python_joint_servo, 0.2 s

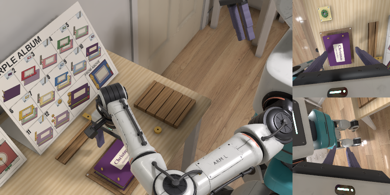R joints 113 46 -104 104 -35 96 -9, 296 -148 1000, -58 26 -77, 71 -30 -64, 42. L joints 114 76 -113 107 95 -89 -57, 406 406 881, -1 1 -100, 100 5 -1, 119. Torso joints 292. Base. Camera -36 867 1915, 37 -51 -77, -80 -59 0
right.servo_j([1.966, 0.811, -1.818, 1.819, -0.614, 1.670, -0.165])
right.gripper.move(0.042)
left.servo_j([1.984, 1.325, -1.973, 1.872, 1.662, -1.551, -0.991])
left.gripper.move(0.119)
torso.move(0.292)
base.move(0.000, 0.000, 0.000)

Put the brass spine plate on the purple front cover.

right.servo_j([2.029, 0.908, -1.817, 1.897, -0.723, 1.744, -0.240])
left.servo_j([1.963, 1.176, -1.968, 1.739, 1.709, -1.522, -0.987])
torso.move(0.291)
